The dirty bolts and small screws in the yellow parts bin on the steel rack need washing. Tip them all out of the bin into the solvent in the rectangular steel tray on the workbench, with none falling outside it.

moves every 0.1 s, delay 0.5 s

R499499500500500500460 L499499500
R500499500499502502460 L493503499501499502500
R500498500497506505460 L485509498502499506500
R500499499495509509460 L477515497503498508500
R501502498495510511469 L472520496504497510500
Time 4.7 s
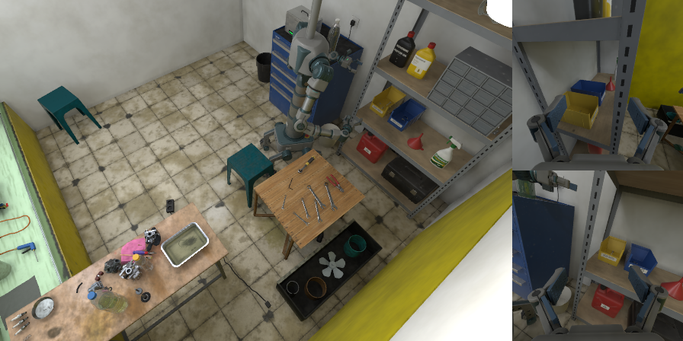C557 R684872610554507584582473449096e578847574 L702839704582507443443506418096e581854745

R504503495495512511500 L470522496504497511500
R506504493495513511500 L470523496504497512500
R507506492496513511500 L470524496505497512500
R509507489496513511500 L469525496505497511500
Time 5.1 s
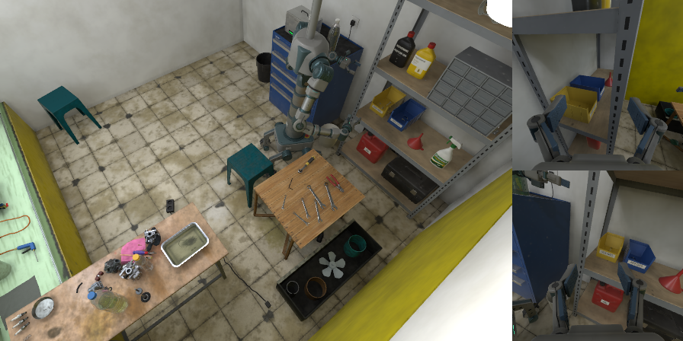C557 R684872610560514579580478444046e574845573 L696843703582515445444504417096e575854742

R511508487496513511500 L469525496505497511500
R514509485496513511500 L469524497505497511500
R516509483497513511500 L469524497505498511500
R518510481497513512500 L469525497506499511500e477489489
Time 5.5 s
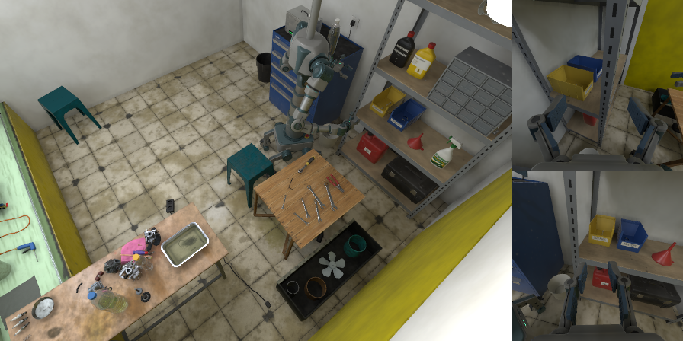C557 R686874608568528567573485433036e571843571 L685852702581531450447501415096e565853737

R520510479496514512500 L469524498506499511500e479489490
R522509478496514512500 L469524499506499511500e480488489
R524509476497513512500 L468524499506499512500e481488488
R526509475497512513500 L468523498506500512500
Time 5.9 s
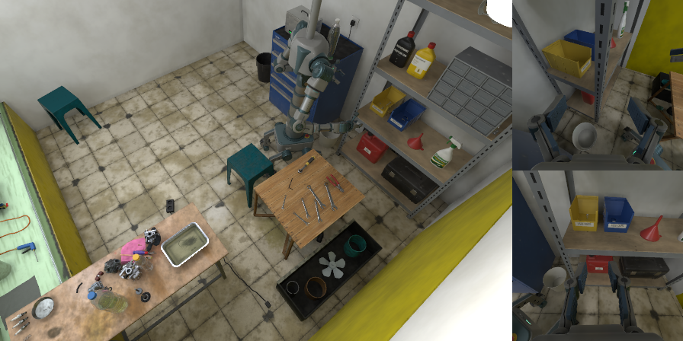C557 R693879601574545550558494419036e574843568 L669865700576549457451499413096e550848727

R527508473497512513500 L469523498506500511500
R528506472497512513500e542511515 L471523499506500511500
R528505472497511513500e547511523 L472522499506500511500
R528505473498510513500e550508525 L475520498505501510500
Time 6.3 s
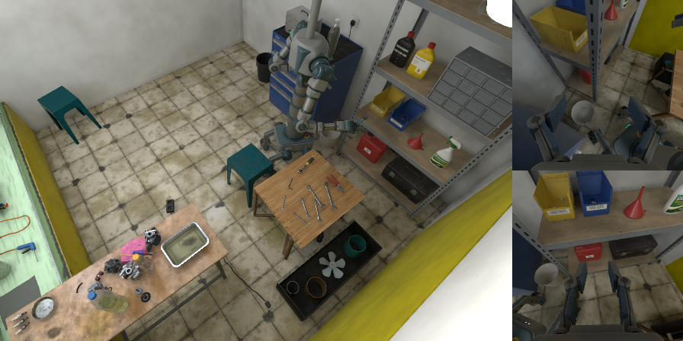C557 R701883592573559535544499410036e580848574 L657874700568563463452500412096e542844724

R525504475498509512500e549504521 L477518498504501509500
R522503478498508510500e543499514 L480515498504500507500
R519502481498507508500e537496511 L483513498503500506500
R515501484498505507500e531495506 L486510499502500506500
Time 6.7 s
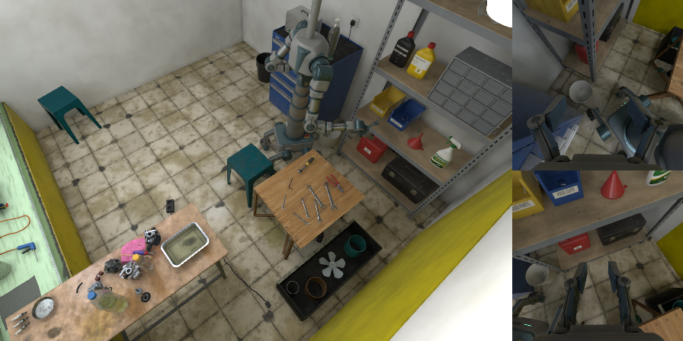C557 R715888578564575519525503403036e602854580 L643886699555578471453500412096e534837717

R509500490499503505500 L490507500502500504500
hold
hold
R499498501
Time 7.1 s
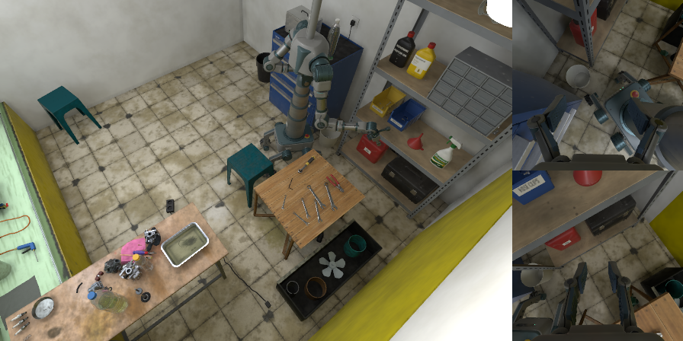C557 R725890568554583511514504401036e618855586 L635893698547585475452500412096e531835715

hold
hold
hold
R499496501 L499498501
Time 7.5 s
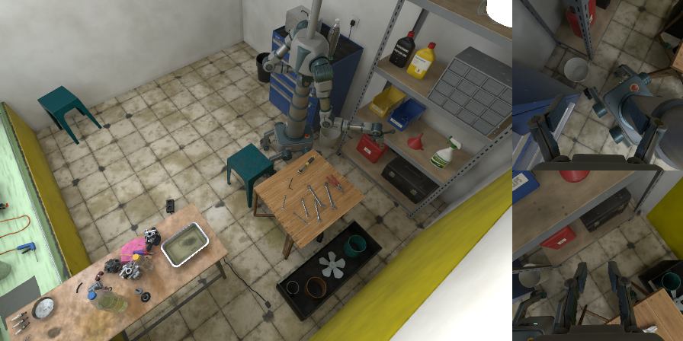C557 R728890564549587509510504401036e627853587 L632895698543588477452500412096e530834713

hold
hold
hold
B495500501
R499498501 B486501505
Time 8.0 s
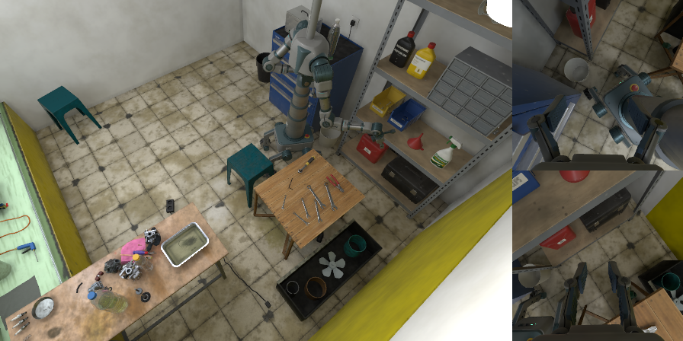C557 R728890564549587509510504401036e627853587 L632895698543587477452500412096e530834713

B479502508
B481502506
B491501505
B501500511
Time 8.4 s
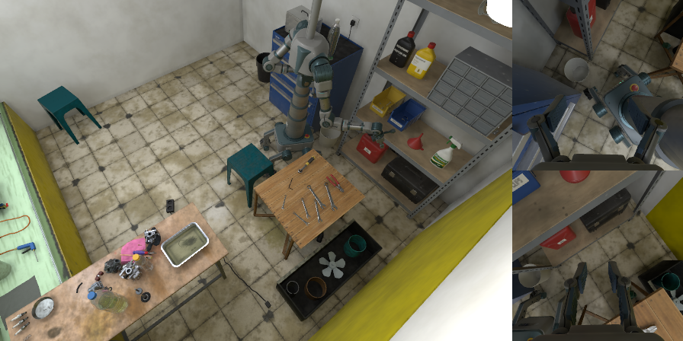C557 R728890564549587509510504401036e626853587 L632895698543588477452500412096e529834713

B506501524
B508501538
B510502551
B511503561
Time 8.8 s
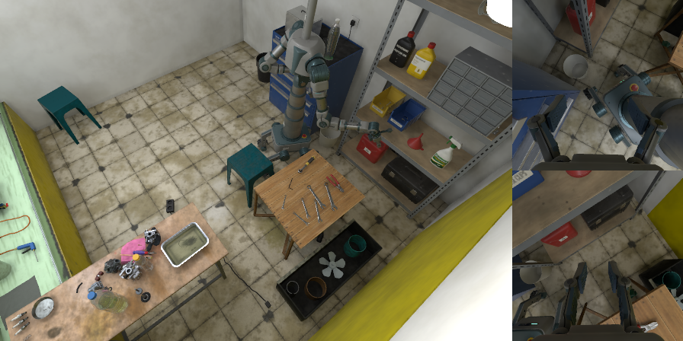C557 R722890566549586509511504401036e621853587 L623895698543587478453500412096e522834712

B512503567
B513503571
B513503572
B513503570
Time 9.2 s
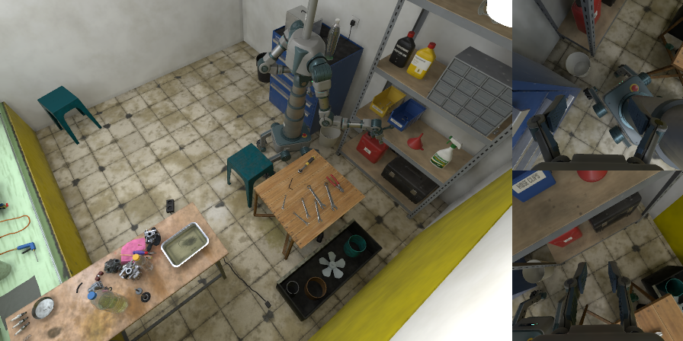C557 R733890580548587514520504402036e631853593 L623895702545588482461500408096e520834705

B512503564
B510502555
B507502544
B505501531
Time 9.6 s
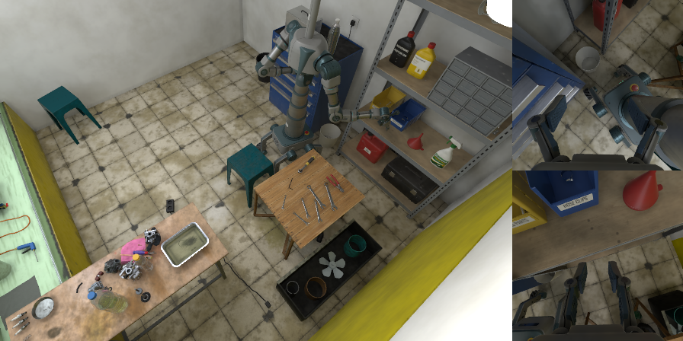C557 R751890615544587523540504408036e650853607 L618895712548587491481500402096e517834694

B503501517
hold
hold
hold
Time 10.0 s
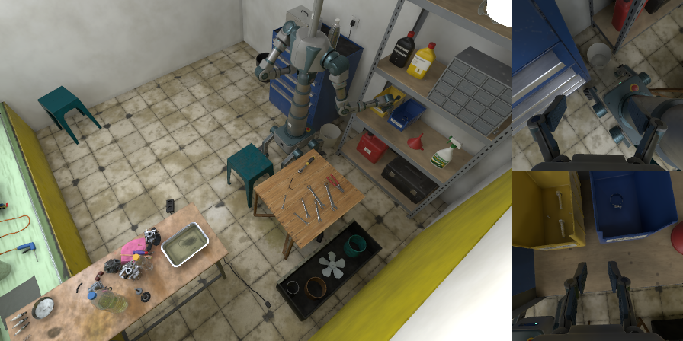C557 R761890646540587530555504416036e660853618 L614895719548587499498500400096e516834685

hold
hold
R510500508
R522503516
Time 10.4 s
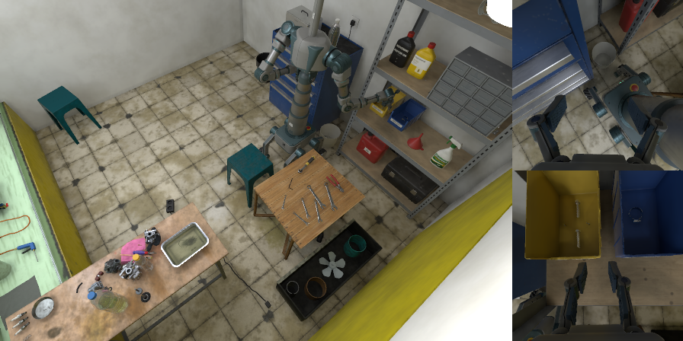C557 R763890657538587533560504420036e664853624 L611895721548587502504500400096e516834682

R530505522
R532506524
R528509522
R523513518
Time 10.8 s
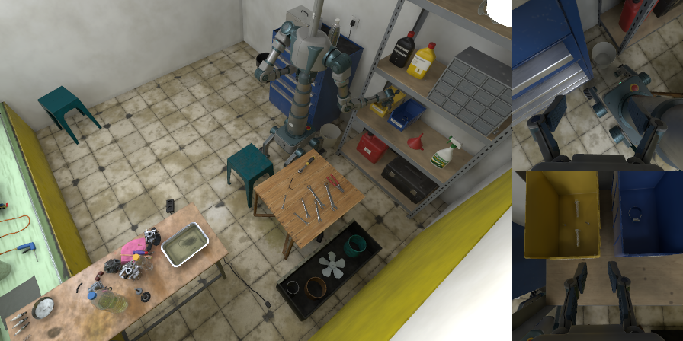C557 R763890657538587533560504420036e664853624 L611895721548587502504500400096e517834682

R517516514
R512516510
R507514507
R504511506
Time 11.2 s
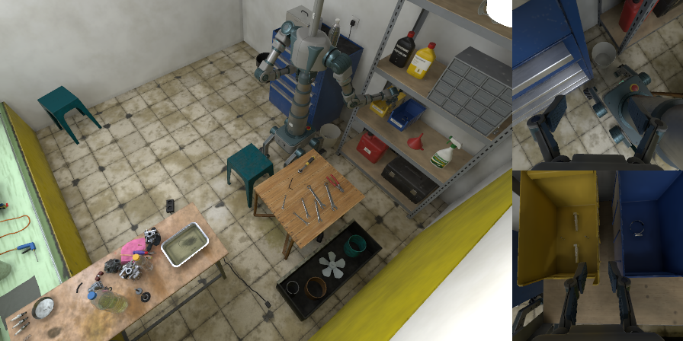C557 R775893665537587533560505420036e676848631 L611895721548587502504500400096e516834682

R502505503
hold
hold
hold
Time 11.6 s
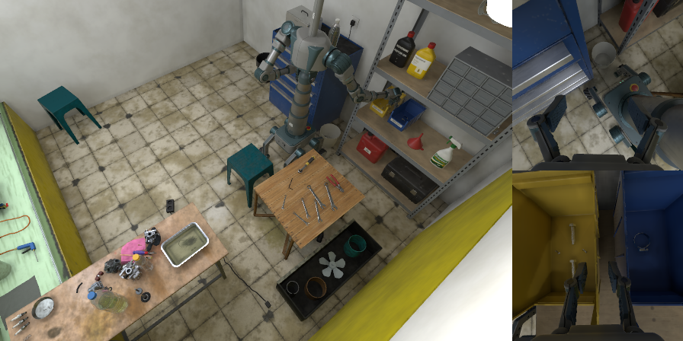C557 R784901671537587533560505420036e686841637 L611895721548587502504500400096e516834682

R498498501500500500464
hold
R499498500
hold
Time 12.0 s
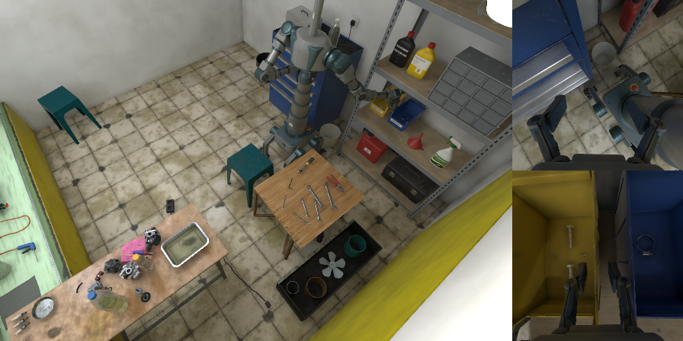C557 R785904672538587533560504420036e688839638 L611895721548587502504500400096e516834682

hold
hold
hold
hold
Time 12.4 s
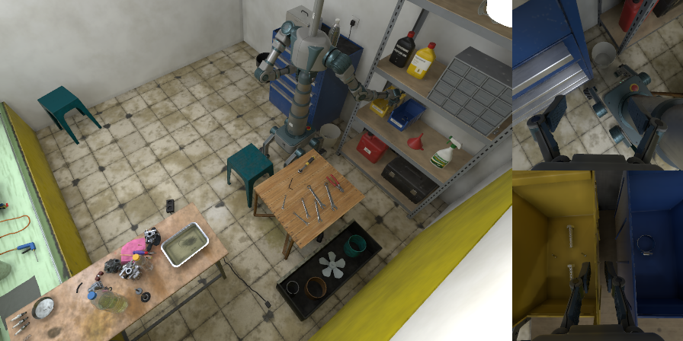C557 R785904673538587533560504420015e688839638 L611895721548587502504500400096e516834682

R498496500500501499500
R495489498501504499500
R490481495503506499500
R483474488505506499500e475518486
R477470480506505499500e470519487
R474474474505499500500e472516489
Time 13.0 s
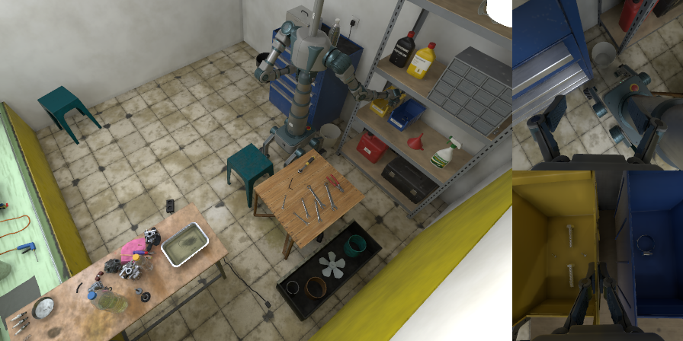C557 R785904673538587533560504420002e688840638 L611895721548587502504500400096e516834682

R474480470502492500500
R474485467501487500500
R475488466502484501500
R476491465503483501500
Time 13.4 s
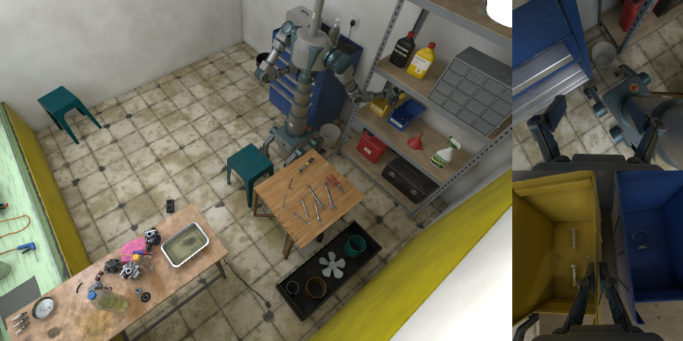C557 R780896669542585533553506415007e677847635 L611895721548588502504500400096e516834682

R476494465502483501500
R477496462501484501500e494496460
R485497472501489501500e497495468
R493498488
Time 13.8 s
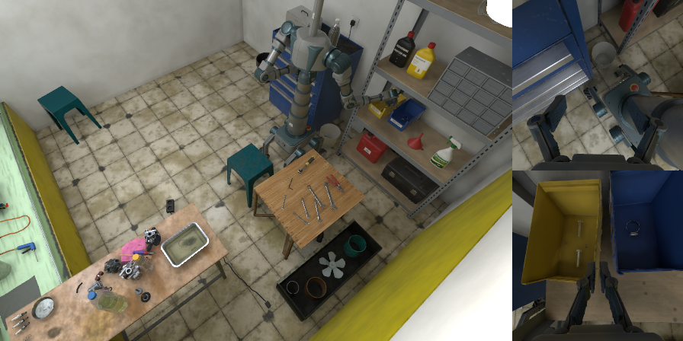C557 R769888656538583541563509423002e668851624 L611895721548587502504500400096e516834682

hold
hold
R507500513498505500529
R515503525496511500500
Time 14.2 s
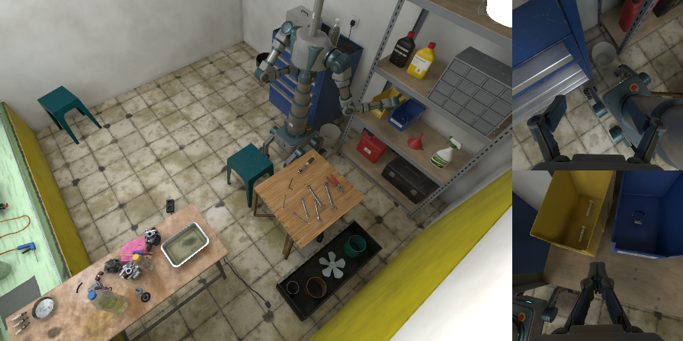C557 R759886640527583550579511440000e665851610 L611895721548587502504500400096e517834682

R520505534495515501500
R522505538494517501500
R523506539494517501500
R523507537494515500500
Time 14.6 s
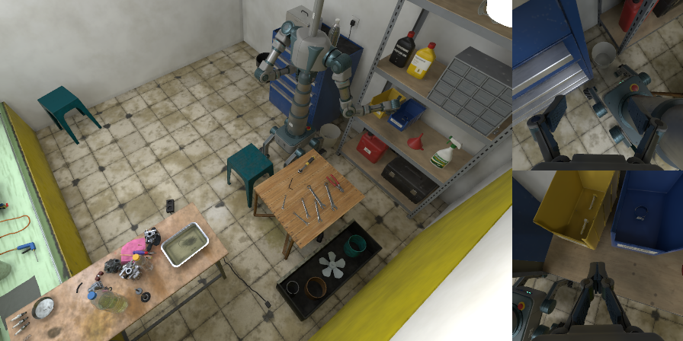C557 R759887640526583550580511440000e666851611 L611895721548587502504500400096e516834682

R521512530496511500500
R519517522498506500500
R516520515
R513520510
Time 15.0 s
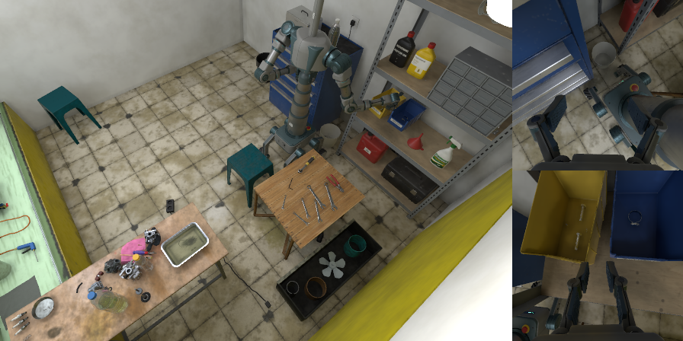C557 R768889655534586537564508424029e672850626 L611895721548587502504500400096e516834682

R509518507
R506514505
R503507503
hold
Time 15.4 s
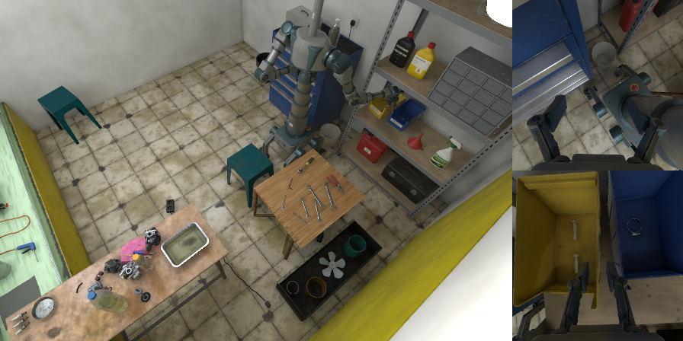C557 R778896667537588528553505415029e680845636 L611895721548588502504500400096e516834682

hold
hold
R498498500500500500471
hold
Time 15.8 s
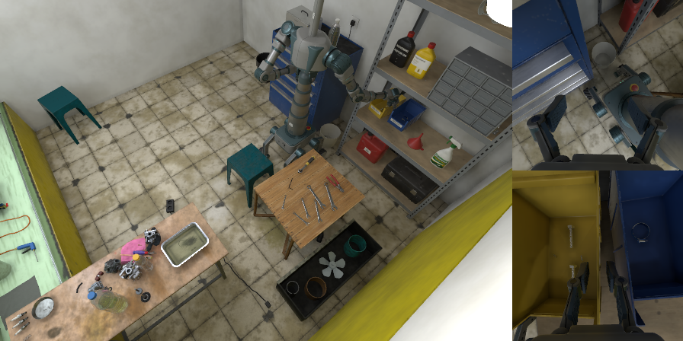C557 R782904669537588528553505415029e684842638 L611895721548587502504500400096e516834682

hold
hold
hold
hold
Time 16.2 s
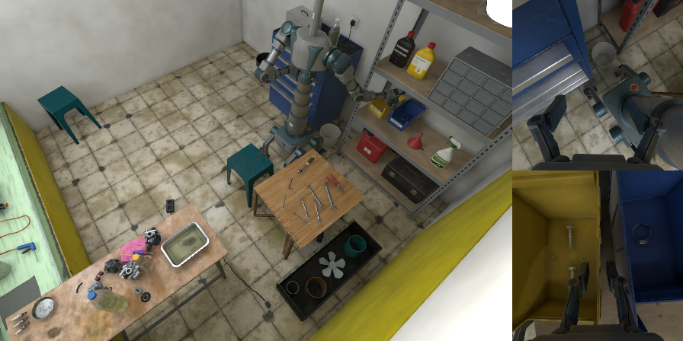C557 R783904669538588528553504415029e685842638 L611895721548587502504500400096e516834682

hold
R499498500500500500500
hold
hold
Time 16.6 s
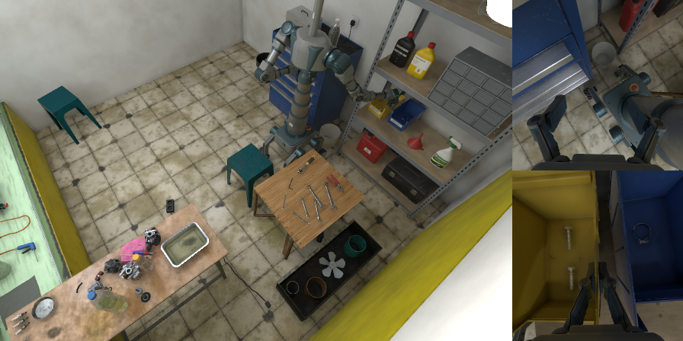C557 R782904669538588528553504415002e685842638 L611895721548587502504500400096e516834682

R498497499
R496490498501501500500
R493482496502501500500
R490473493504501499500e487510489
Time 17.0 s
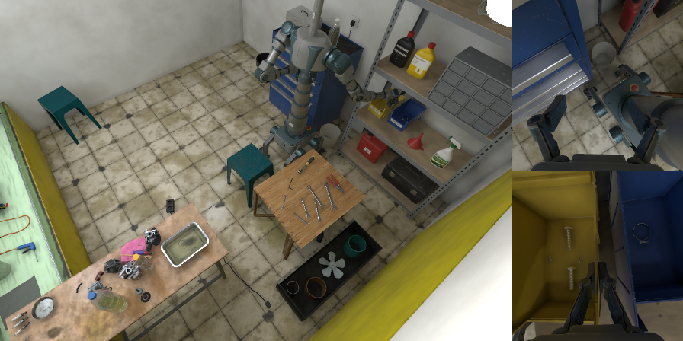C557 R782904669538588528553504415002e685842639 L611895721548587502504500400096e516834682

R484469488505500500500e484511484
R480470483505495500500
R479475479504491499500
R480483476503488499500
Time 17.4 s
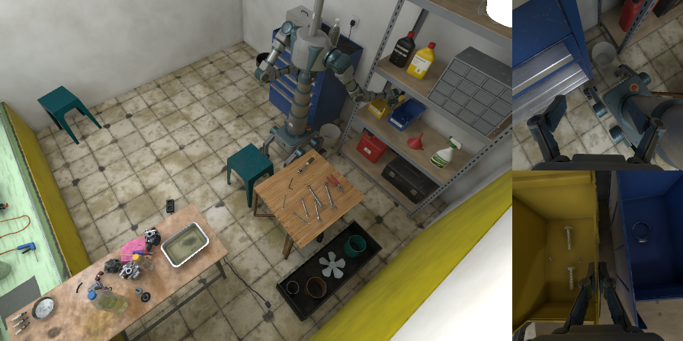C557 R781903669538588528552504415002e682844638 L611895721548588502504500400096e516834682

R482489475502486499500
R483493473501484499500
R482496471500484500500
R480498467500484500500
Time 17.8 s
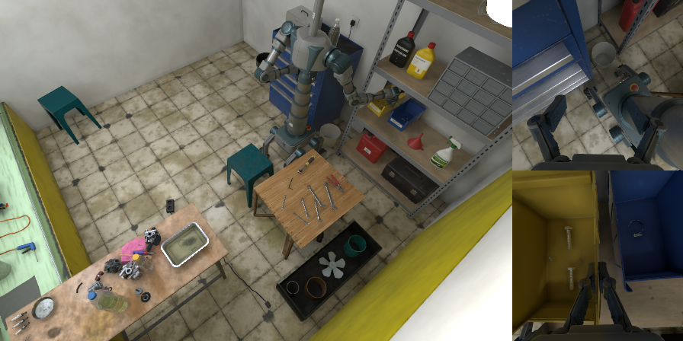C557 R775893664537587533555508417002e676848632 L611895721548588502504500400096e516834682

R478499462500484499500
R478499457500485499500e491496464
R479500455499486500500e492494464
R478500454499487500500
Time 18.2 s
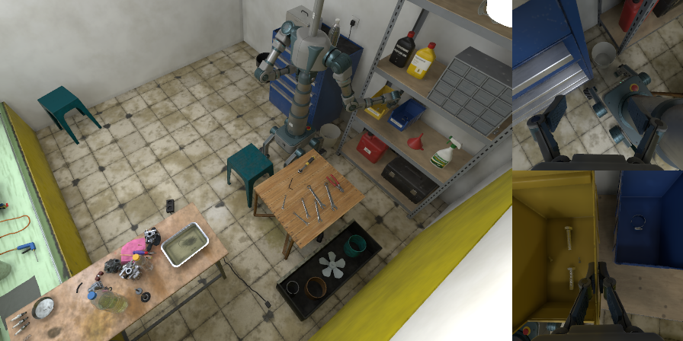C557 R766889652528586542574509433002e671850618 L611895721548587502504500400096e516834682

R475501455500487500500
R468501462500486500500
R460502470499486500500
R453502484500486500500
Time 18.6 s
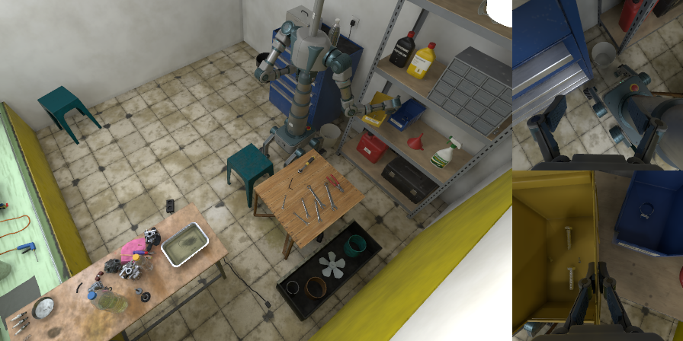C557 R756890635519587546588507452002e666848603 L611895721548587502504500400096e516834682

R449502497500486500500
R448502509500486500500
R450502517500487501500
R451502522501488501500
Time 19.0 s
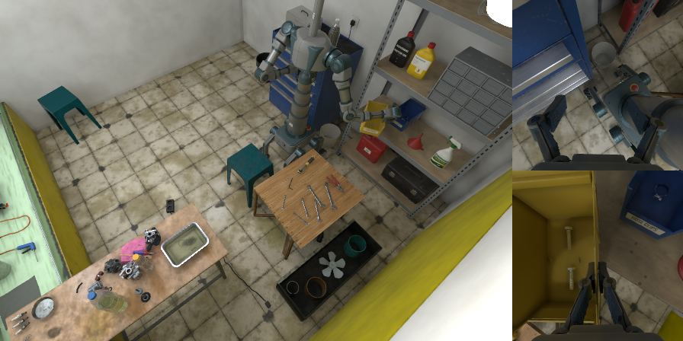C557 R746891619510587548595505469002e660847594 L611895721548587502504500400096e516834682

R452501525501488501500
R454501526500489502500
R457501526500490502500
R462501525501491502500
